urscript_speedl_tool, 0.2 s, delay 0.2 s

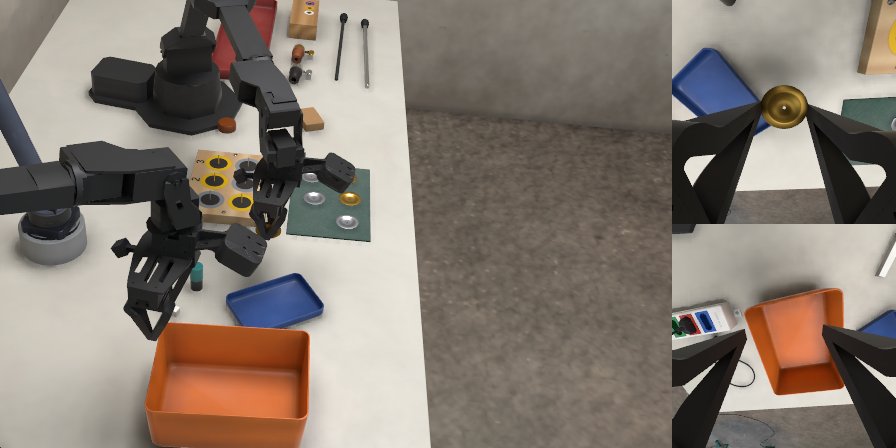R -135 736 709, -3 100 -6, 16 6 99, 66. L -19 823 995, -2 100 0, 14 0 99, 39. Camera 913, 6 63 77, 100 -10 0

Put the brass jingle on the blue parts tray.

speedl(in_tool([0.001, -0.002, 0.000, 0.00, 0.00, 0.00]), a=5) # right
rq_move(0) # right
speedl(in_tool([-0.047, -0.083, 0.020, 0.00, 0.00, 0.00]), a=5) # left
rq_move(119) # left
